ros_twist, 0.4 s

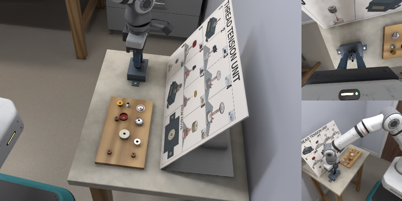R 474 423 60, 1 1 -100, 1 -100 -1, 26. Camera 630 -259 718, -10 62 -78, 98 21 5

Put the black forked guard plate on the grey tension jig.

twist: {linear: {x: 0.001, y: 0.001, z: -0.025}, angular: {x: 0.00, y: 0.00, z: 0.00}}
gripper: {position: 0.000}
